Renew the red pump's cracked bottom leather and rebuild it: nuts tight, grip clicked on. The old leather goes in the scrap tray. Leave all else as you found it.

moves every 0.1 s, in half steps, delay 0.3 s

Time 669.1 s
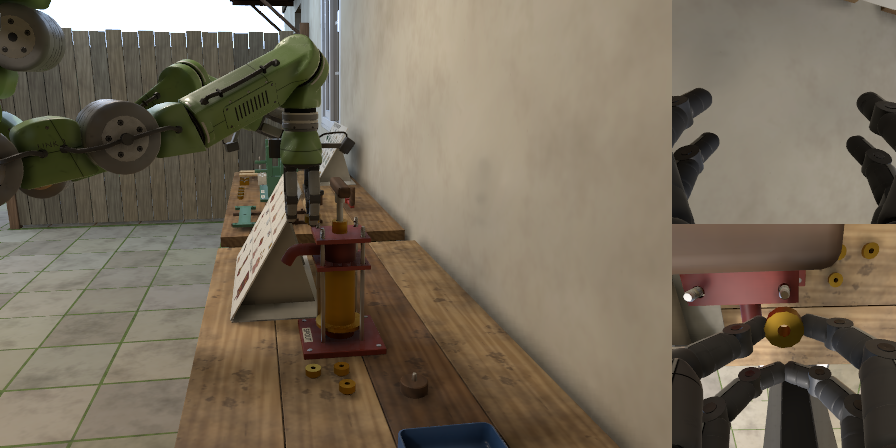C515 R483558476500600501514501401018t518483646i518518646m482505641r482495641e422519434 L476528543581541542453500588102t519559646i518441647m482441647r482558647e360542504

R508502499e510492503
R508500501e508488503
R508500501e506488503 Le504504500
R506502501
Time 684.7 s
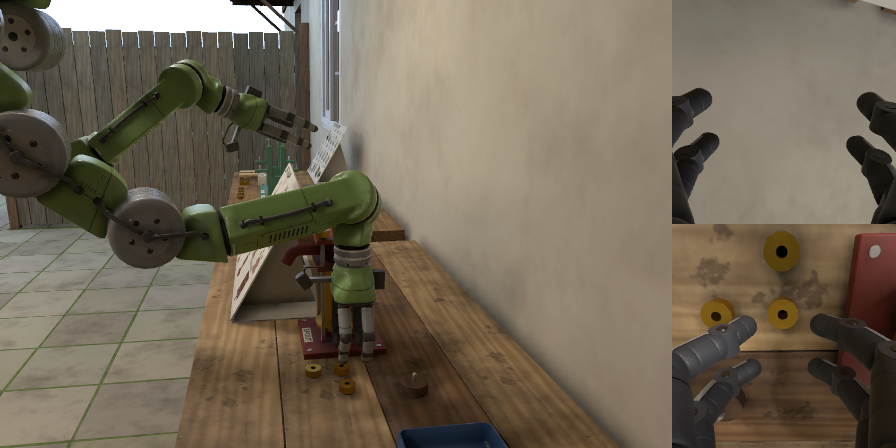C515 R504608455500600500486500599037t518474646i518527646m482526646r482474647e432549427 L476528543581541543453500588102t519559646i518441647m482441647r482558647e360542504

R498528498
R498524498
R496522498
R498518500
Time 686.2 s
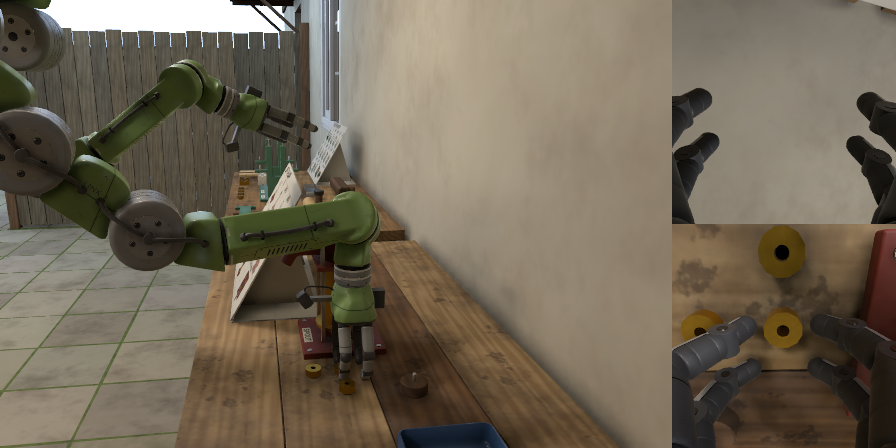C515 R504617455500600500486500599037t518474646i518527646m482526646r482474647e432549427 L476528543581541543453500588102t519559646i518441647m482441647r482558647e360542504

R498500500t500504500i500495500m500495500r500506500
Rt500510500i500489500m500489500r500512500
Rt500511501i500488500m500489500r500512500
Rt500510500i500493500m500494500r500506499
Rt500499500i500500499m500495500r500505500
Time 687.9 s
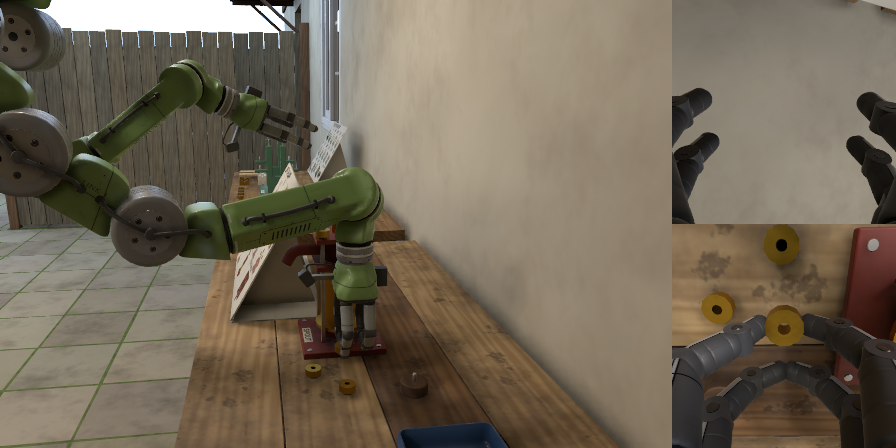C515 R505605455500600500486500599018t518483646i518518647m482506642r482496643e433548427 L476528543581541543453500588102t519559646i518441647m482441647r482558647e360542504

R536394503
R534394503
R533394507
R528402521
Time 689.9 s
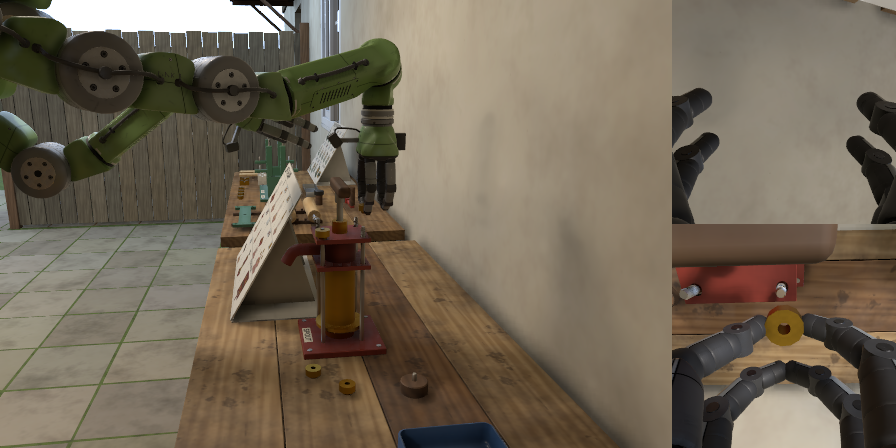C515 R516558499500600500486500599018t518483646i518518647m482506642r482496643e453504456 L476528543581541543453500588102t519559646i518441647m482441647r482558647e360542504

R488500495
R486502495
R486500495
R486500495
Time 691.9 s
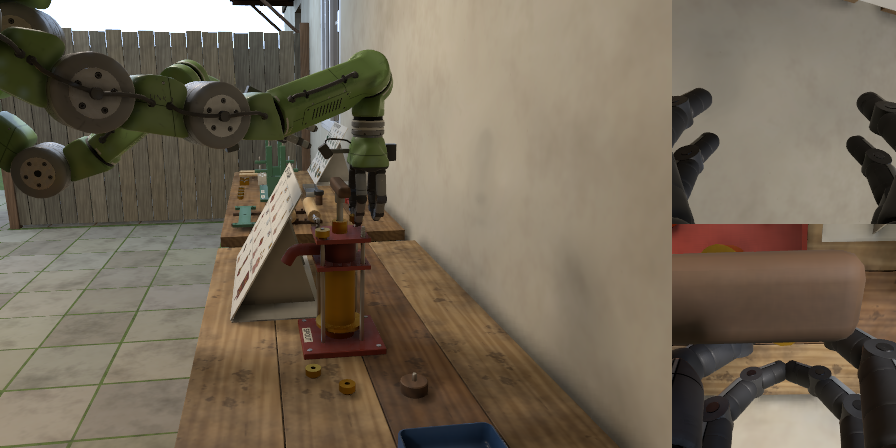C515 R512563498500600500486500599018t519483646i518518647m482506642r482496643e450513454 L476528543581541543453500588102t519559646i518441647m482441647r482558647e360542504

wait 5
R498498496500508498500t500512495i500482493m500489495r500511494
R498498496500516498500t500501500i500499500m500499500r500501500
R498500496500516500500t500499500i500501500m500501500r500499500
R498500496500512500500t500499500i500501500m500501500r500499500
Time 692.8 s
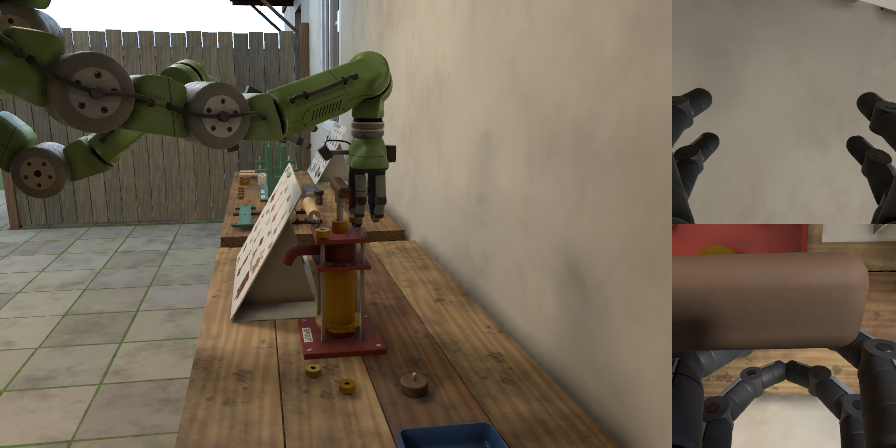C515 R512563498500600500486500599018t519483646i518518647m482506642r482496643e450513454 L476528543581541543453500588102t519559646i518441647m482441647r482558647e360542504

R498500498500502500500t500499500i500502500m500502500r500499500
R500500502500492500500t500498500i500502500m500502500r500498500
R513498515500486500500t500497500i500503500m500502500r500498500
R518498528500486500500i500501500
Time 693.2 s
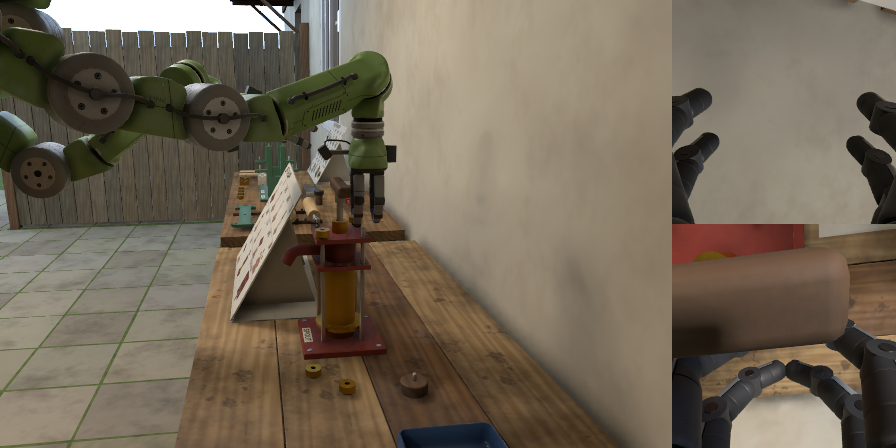C515 R512563498500600500496500600023t519481647i518520647m482508643r482494643e450514454 L476528543581541543453500588102t519559646i518441647m482441647r482558647e360542504

R486494525502490498500t500499499
R451498508
R454500472t500504498
R485498444t501510498
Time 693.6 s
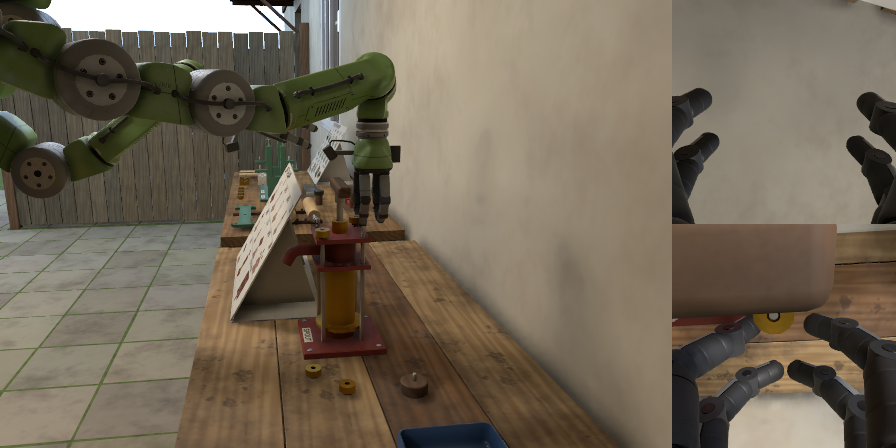C515 R515563501500600499487501599030t519476647i518522647m482510643r482492643e451507457 L476528543581541543453500588102t519559646i518441647m482441647r482558647e360542504

R529496450t501508498i500499500m500501500r500498500
R554500479t500503500m500506501r500492501
R544500520i500492498
R507502549i500487497
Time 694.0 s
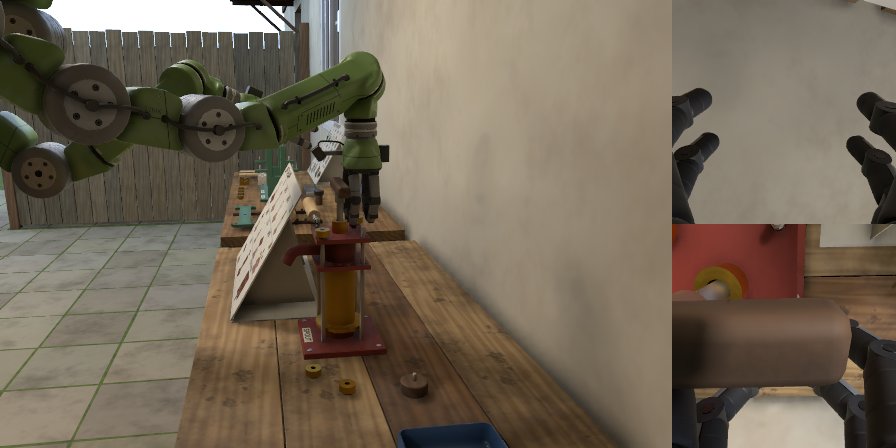C515 R509563497501600501486500599029t518477646i518522647m482510643r482491643e447518453 L476528543581541542453500588102t519559646i518441647m482441647r482558647e360542504

R461498547i500494498m500503501r500497501
R436496516i500499500m500503502r500497502
R450498473t501501500m500503502r500497502
R481500446t502509499r500498501
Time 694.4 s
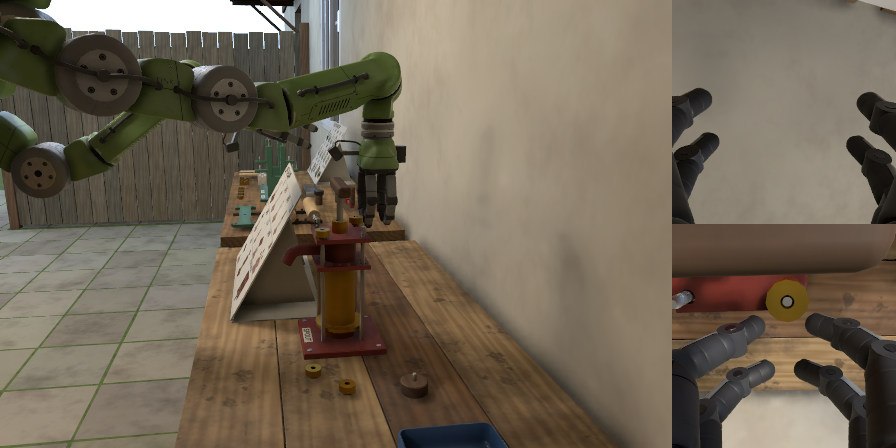C515 R516563500500600500486500599026t518480646i518522647m482515644r482484644e453506456 L477529543581541543453500588102t519559646i518441647m482441647r482558647e360542504

R529496450t501507499i500501500
R556500479t500502500m500501500r500499500
R546502520i500492499
R509502549t500499500i500487498m500501500
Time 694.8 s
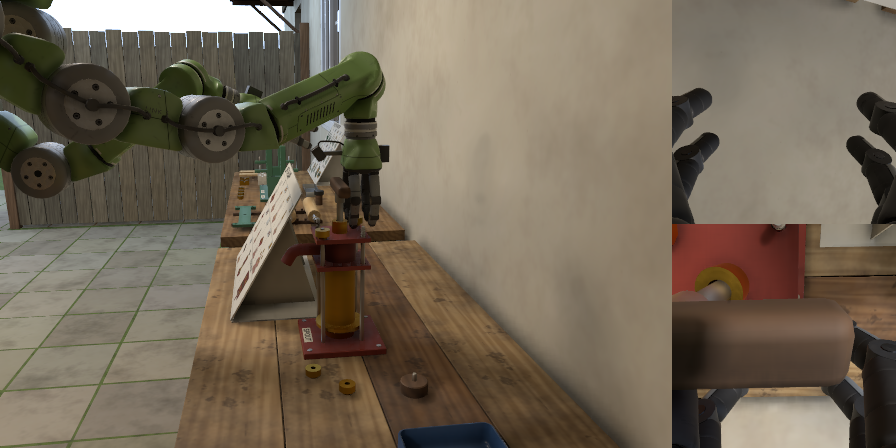C515 R509563497501600501486499599027t518478647i518521647m482519646r482481646e447518453 L476528542581541542453500588102t519559646i518441647m482441647r482558647e360542504

R464498545i500494499r500499500
R436494516i500499499m500501500
R448496471i500501500
R479498446t501509498
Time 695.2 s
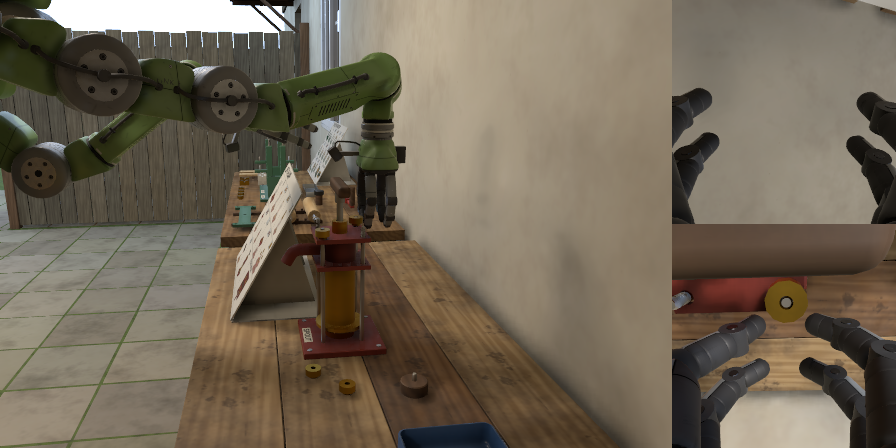C515 R516564501500600500486500599025t519480647i518520647m482520646r482480646e451508456 L477529543581541543453500588102t519559646i518441647m482441647r482558647e360542504

R531498451t501507498
R558502479t500502499
R546502518t500499500
R509502549i500487497
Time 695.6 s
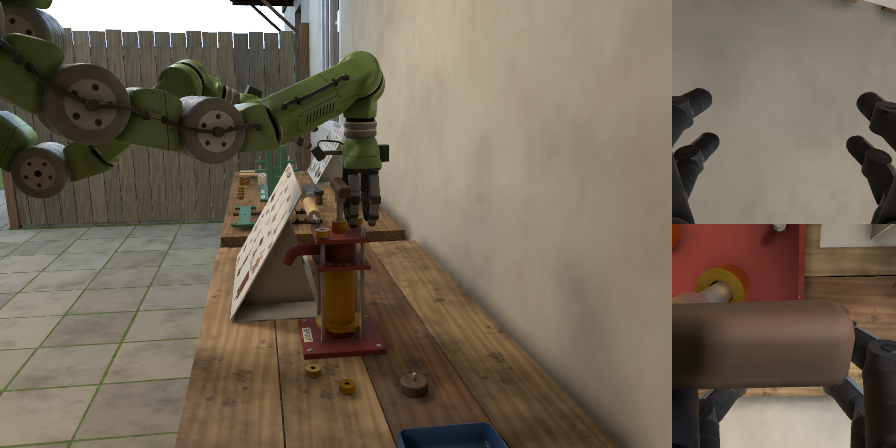C515 R509563497501600501486499599027t518478647i518521647m482520646r482480646e447519453 L476528542581541542453500588102t519559646i518441647m482441647r482558647e360542504

R464498545i500493498
R436494516i500499500
R448498473
R481498446t501509498
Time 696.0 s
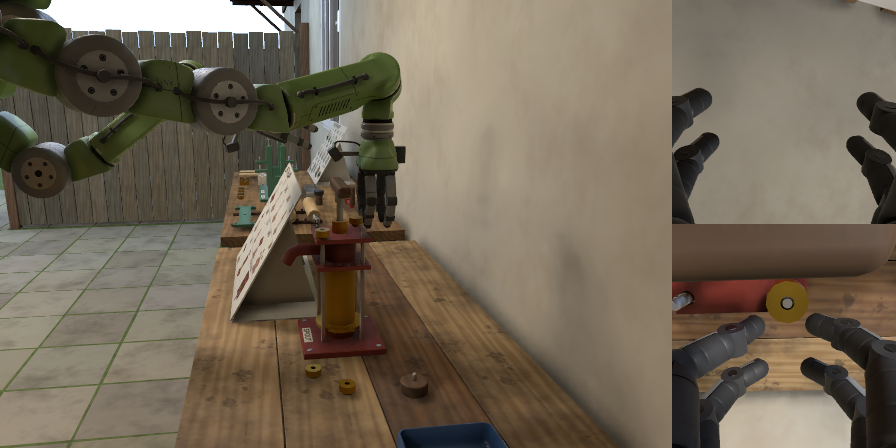C515 R516564500500600500486500599026t519479646i518522647m482520646r482480646e453507455 L477529543581541543453500588102t519559646i518441647m482441647r482558647e360542504

R531498451t501508498
R558500479t500502500
R548502519
R509502549i500488497
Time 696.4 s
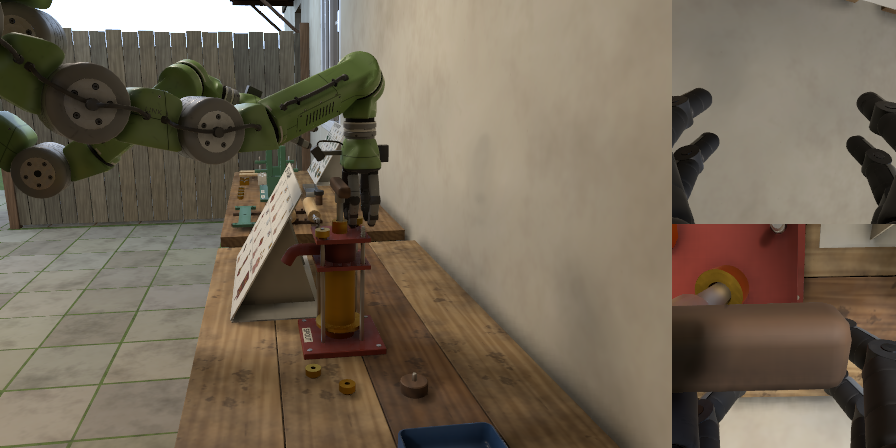C515 R509563497501600501486500599027t518478647i518521647m482520646r482480646e447519453 L476528542581541542453500588102t519559646i518441647m482441647r482558647e360542504

R462498545t500499500
R436494516i500499500
R448498471
R481498446t502509498
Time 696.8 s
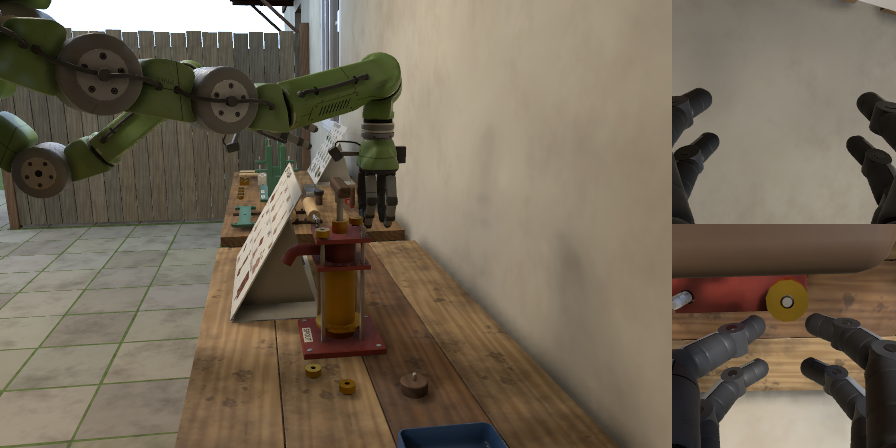C515 R516564500500600500486500599026t518480647i518522647m482520646r482480646e453506456 L477529543581541543453500588102t519559646i518441647m482441647r482558647e360542504

R531498451t501507498
R559500475t500502500
R553502487
Rt500499500i500487497
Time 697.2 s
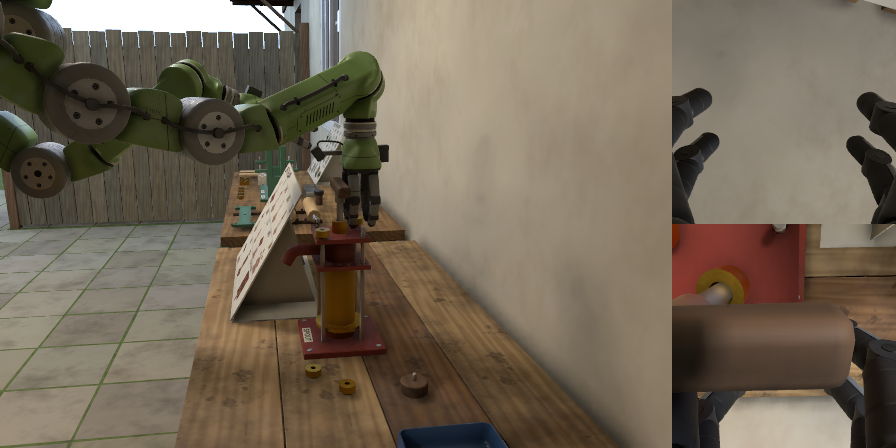C515 R509563495501600501486499599030t519479646i518525647m482520646r482480646e449518452 L476528542581541543453500588102t519559646i518441647m482441647r482558647e360542504

R505500490t500499500i500489497
R497494494i500497499
R492494501i500501500
R485498531i500502501
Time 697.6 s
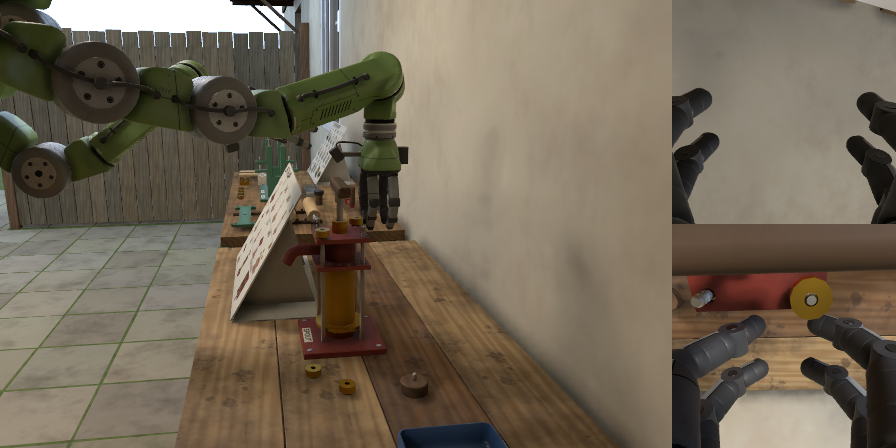C515 R518564494500600500486500599027t519480646i518523647m482520646r482480646e453511452 L477529543581541542453500588102t519559646i518441647m482441647r482558647e360542504

R481500558
R459498550
R442498519
R452502472
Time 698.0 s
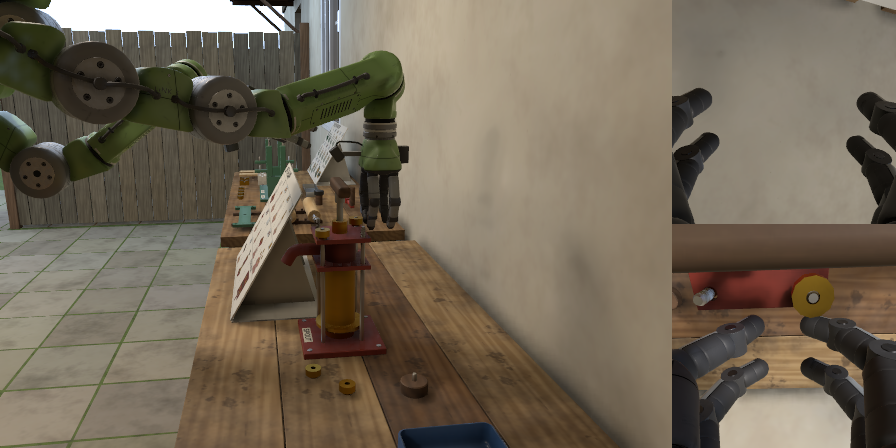C515 R516563498500600500486500599025t519479646i518520646m482520646r482480646e452507455 L476528542581541543453500588102t519559646i518441647m482441647r482558647e360542504

R483500444t501511498
R529498448t501509498
R554498479t500502500
R543500518i500492498
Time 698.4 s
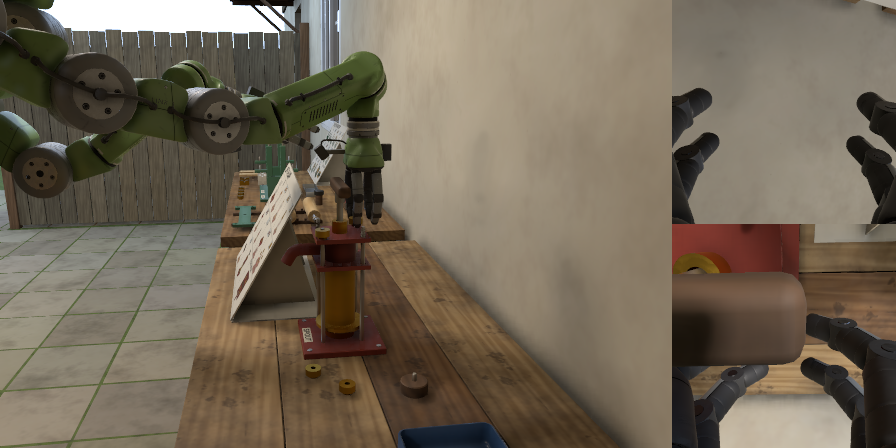C515 R510563500501600500486500599032t518473648i518521647m482520646r482480646e448517455 L477529543581541542453500589102t519559646i518441647m482441647r482558647e360542504

R507502549t500498500i500488497
R464500545t500499500i500494499
R438494516i500499500
R450496471
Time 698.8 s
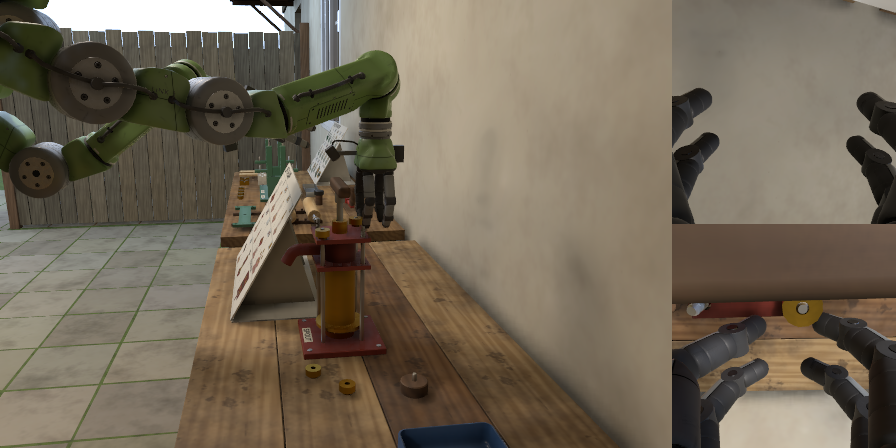C515 R516563497500600500486500599029t518480646i518525647m482520646r482480646e453510454 L476528543581541543453500588102t519559646i518441647m482441647r482558647e360542504

R481498444t502510498
R529498450t501508498
R556500479t500502500
R546502518t500499500
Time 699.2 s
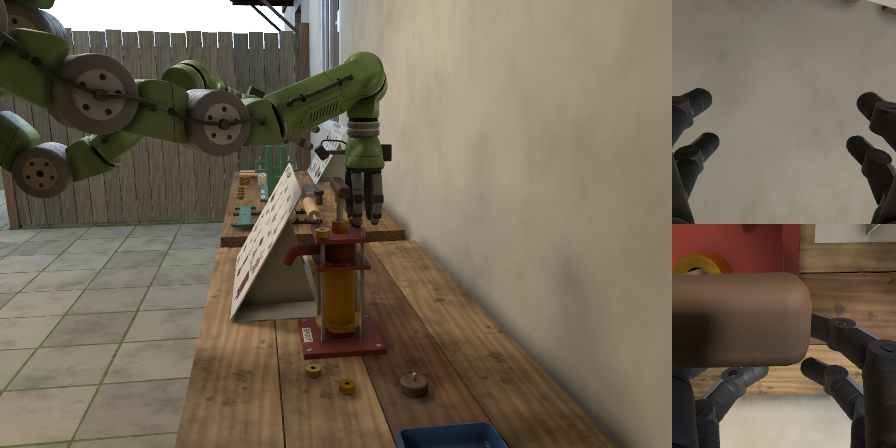C515 R510563500501600500486500599030t518474648i518520646m482520646r482480646e447517455 L477528542581541542453500589102t519559646i518441647m482441647r482558647e360542504

R511502549i500488497
R464498545i500494499
R436494516i500499500
R448498471
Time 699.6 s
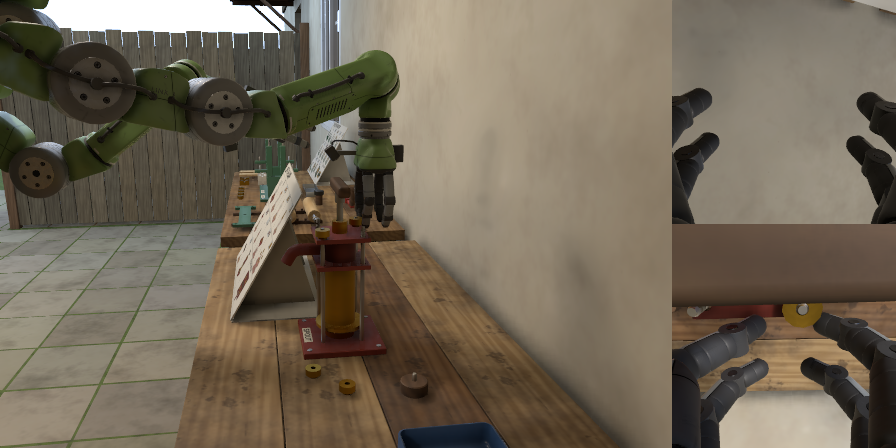C515 R516563497500600500486500599029t519480646i518525647m482520646r482480646e453510454 L476528543581541543453500588102t519559646i518441647m482441647r482558647e360542504

R481500446t501509498
R531498451t500508499
R558500479t500502500
R546502518i500493499
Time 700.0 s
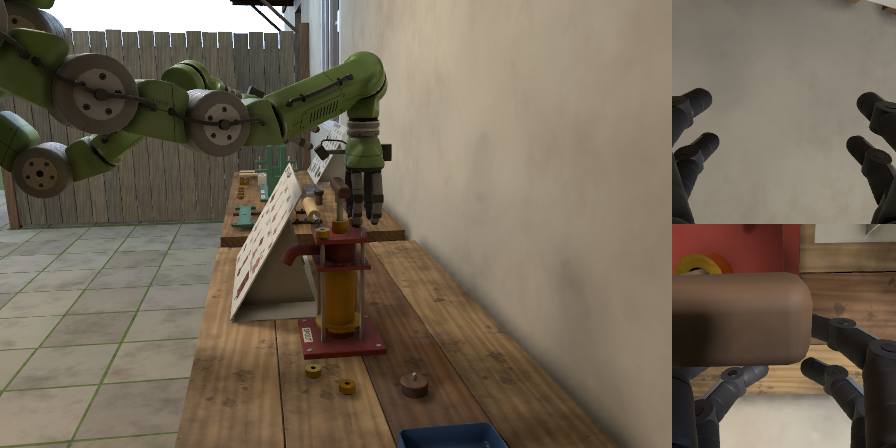C515 R509563498501600501486500599028t519476647i518520646m482520646r482480646e447519453 L477528542581541542453500589102t519559646i518441647m482441647r482558647e360542504

R509502549t500498500i500488498
R464498545i500494499
R436494516i500499499
R448498471i500501500
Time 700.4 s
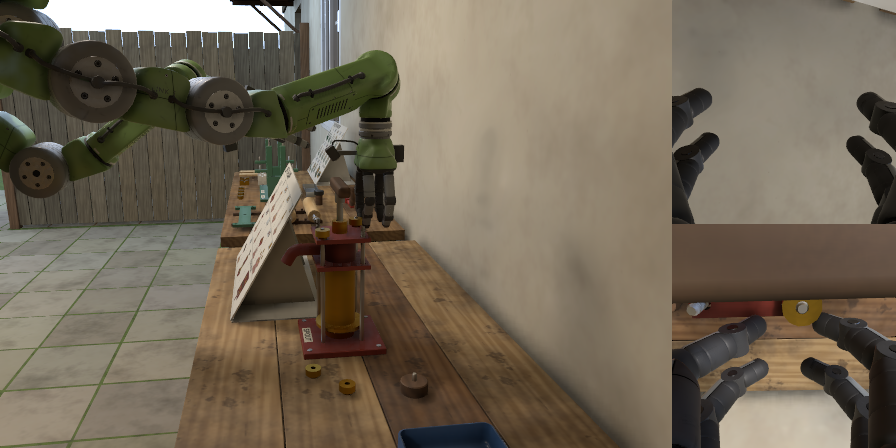C515 R516563497500600500486500599028t519480646i518525647m482520646r482480646e453510454 L476528543581541543453500588102t519559646i518441647m482441647r482558647e360542504

R479500444t502509498
R531498451t501508498
R559502473t500502500
R553502487i500492499
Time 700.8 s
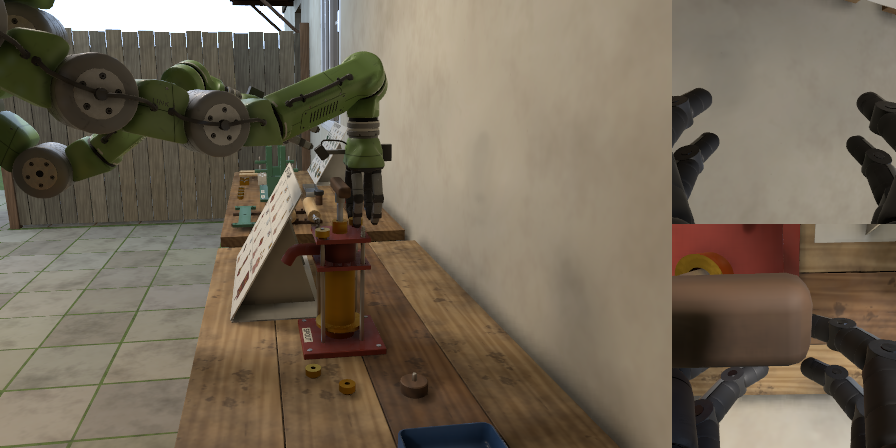C515 R509563500501600500486500599031t518473647i518520646m482520646r482480646e447517455 L477528542581541542453500589102t519559646i518441647m482441647r482558647e360542504

Ri500486497
Rt500499500i500489497
R497496494i500496499
Ri500501500
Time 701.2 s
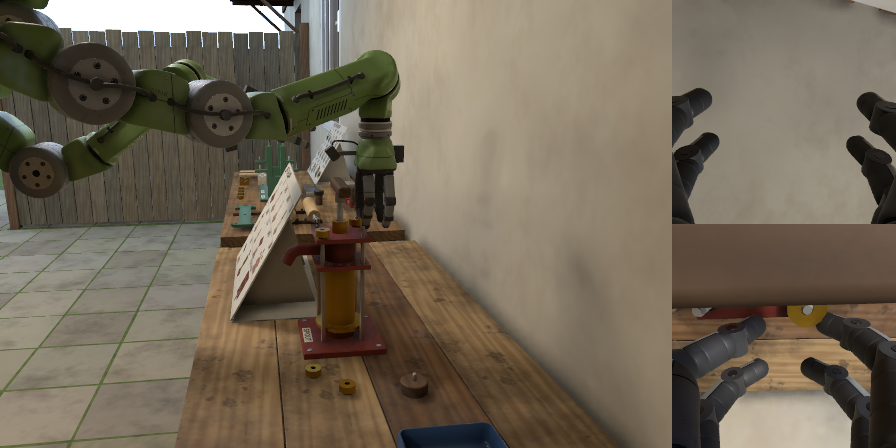C515 R517563494500600500486500599029t519480646i518525647m482520646r482480646e453511452 L476529543581541542453500588102t519559646i518441647m482441647r482558647e360542504

Ri500503501
R496498500
hold
hold
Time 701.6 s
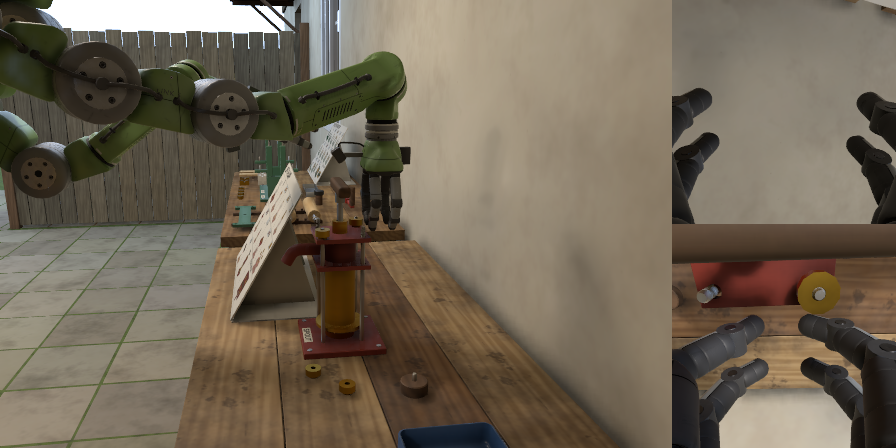C515 R518563493500600500486500599023t519479646i518518646m482520646r482480646e453512452 L476528542581541543453500588102t519559646i518441647m482441647r482558647e360542504

R491498529
R479498558
R453496550
R436498518
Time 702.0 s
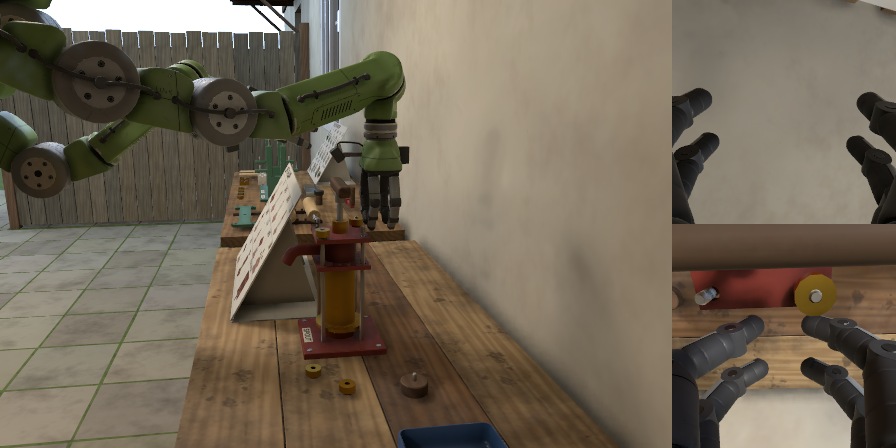C515 R518563494500600500486500599025t519479646i518520646m482520646r482480646e453512452 L477528543581541542453500588102t519559646i518441647m482441647r482558647e360542504

R452500473
R483500444t502511498
R529496448t501509498
R554498479t500502500
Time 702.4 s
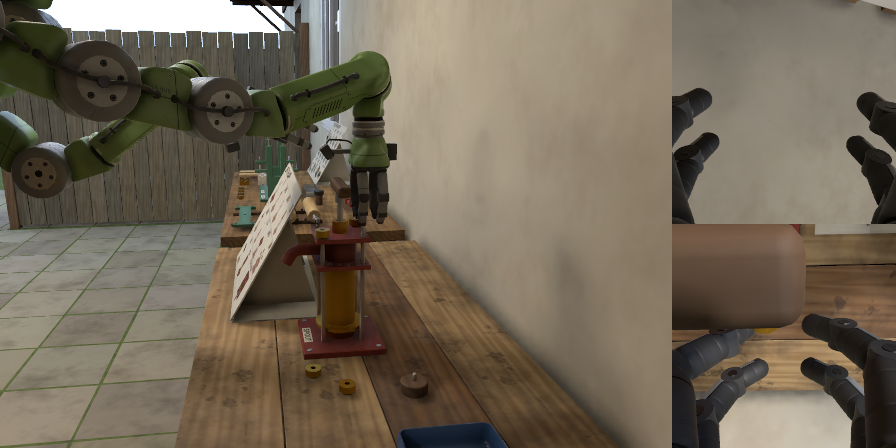C515 R510563501501600500486500599036t517469648i518521646m482520646r482480646e448517455 L477529543581541542453500589102t519559646i518441647m482441647r482558647e360542504

R542500520t500499500i500491498
R509500549i500487497
R466500545i500494499
R438496516i500499500
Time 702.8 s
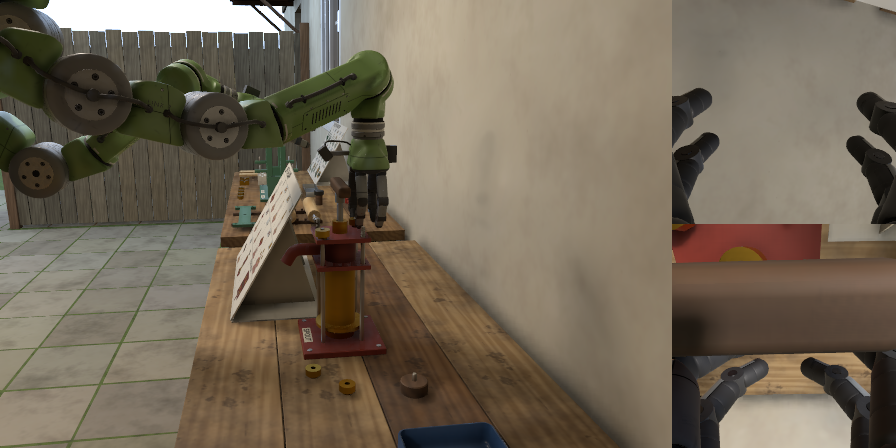C515 R514563495500600500486500599034t519481646i518531648m482520646r482480646e451514453 L475528543581541543453500588102t519559646i518441647m482441647r482558647e360542504

R450498471t500502500i500501501
R475500444t502507499e493556469 Le504498500
R523496450t501508498
R552500479t501502499
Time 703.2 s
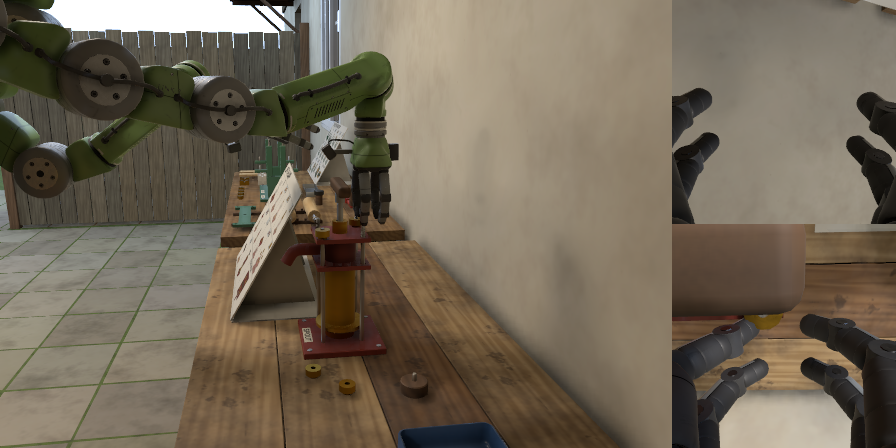C515 R513563502502600500486500599031t516473648i518519646m482520646r482480646e449513456 L478529543581541542453500589102t519559646i518441647m482441647r482558647e360542504

R546500518i500492498
R513502549i500487497
R468500545500500500500i500493498
R438496514t499499501i500499500
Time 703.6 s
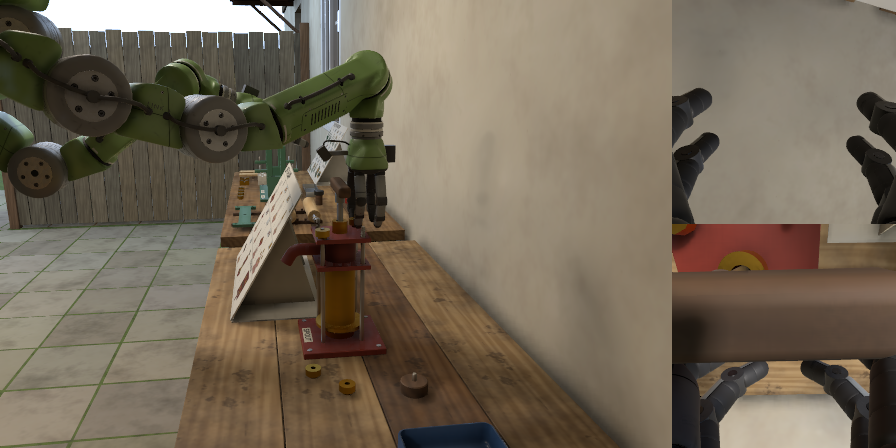C515 R515563496500600500486500599033t519480646i518529648m482520646r482480646e453511454 L475528543581541543453500588102t519559646i518441647m482441647r482558647e360541504

R448498473t500502500
R472498449t501508498
R505494470500488500500t501507498i500501500
R517500508498476502500t500502500
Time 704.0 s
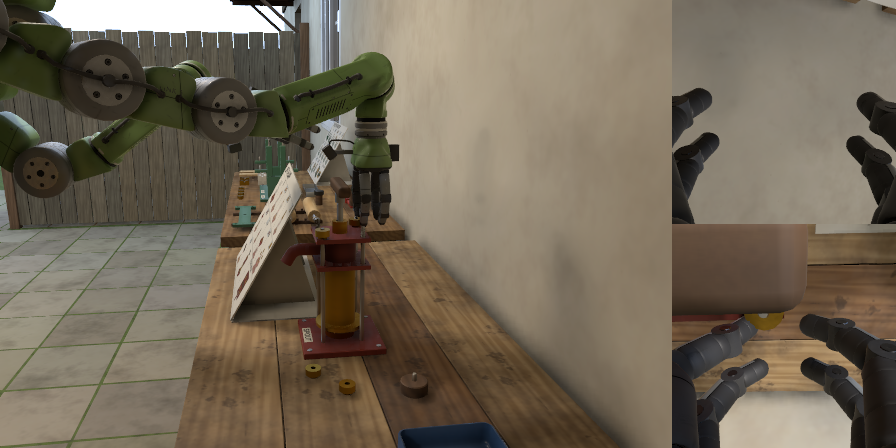C515 R513563501501600499486501599031t517472648i518519646m482520646r482480646e450514456 L478529543581541542453500589102t519559646i518441647m482441647r482558647e360541504

R516502520498470502500t500500501
R507500511500468500500
R500498504502466498500
R494496501502466498500
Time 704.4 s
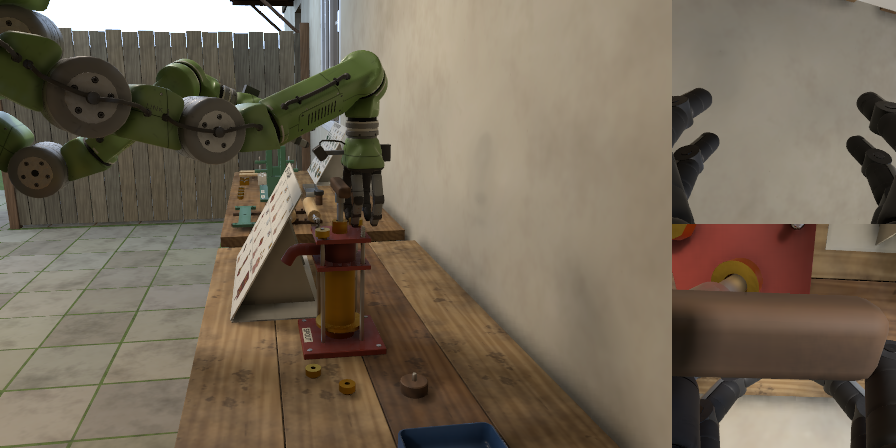C515 R510563498500600500477500597026t518480646i518522647m482520646r482480646e449517454 L475528543581541543453500588102t519559646i518441647m482441647r482558647e360541504

R492496499500468500500
R492496499500470500500
R496498500500482500500
hold
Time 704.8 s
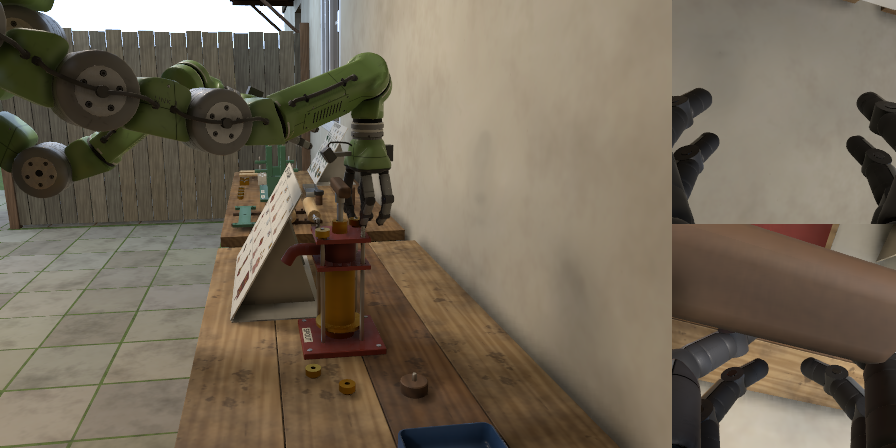C515 R512563500500600500455500589026t518479647i518521646m482520646r482480646e450515455 L477528543581541542453500588102t519559646i518441647m482441647r482558647e360541504

R498500498500498500500
hold
hold
hold
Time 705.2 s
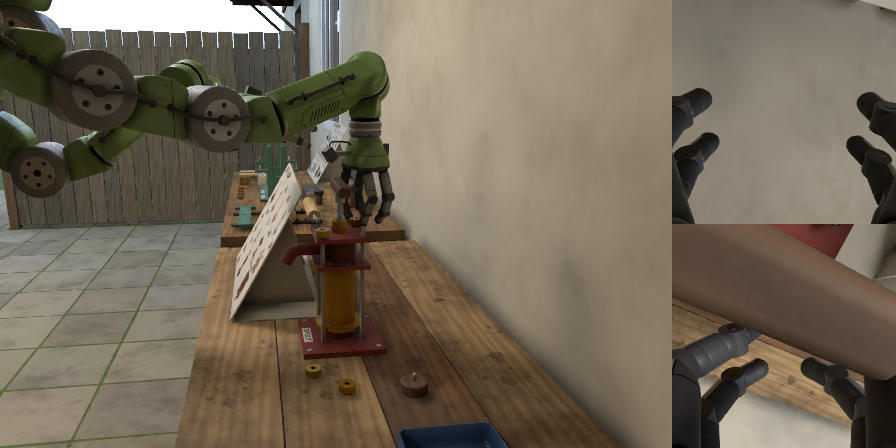C515 R511563500500600500443500582026t518479647i518521646m482520646r482480646e450514455 L476528543581541542453500588102t519559646i518441647m482441647r482558647e360541504

hold
R496498496
hold
hold
